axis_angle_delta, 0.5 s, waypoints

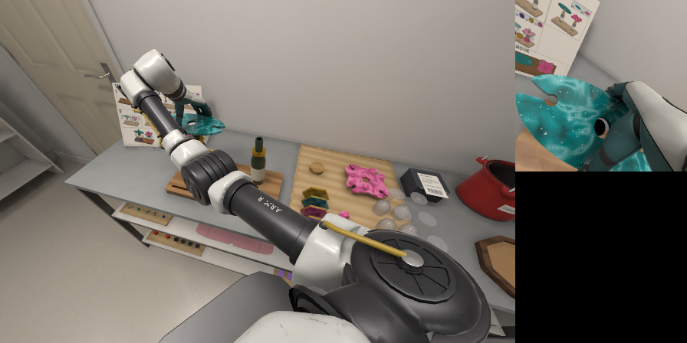R 680 -184 253, -7 8 -99, 57 -81 -10, 96, tips 17 -22 117, 21 111 122, 3 104 124, -13 106 121, -28 107 100. Base. Head -35 45. Camera 86 -48 622, 54 -40 -74, -57 -82 3

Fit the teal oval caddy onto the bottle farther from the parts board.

position: 0.1 0.3 0.0; rotation: 0.47 -0.72 -0.52 0.2; thumb: -0.4 0.7 0.2; index: 0.0 -1.0 0.4; middle: 0.0 -0.1 0.0; ring: 0.1 -0.7 0.2
base: 0.0 0.0 0.0
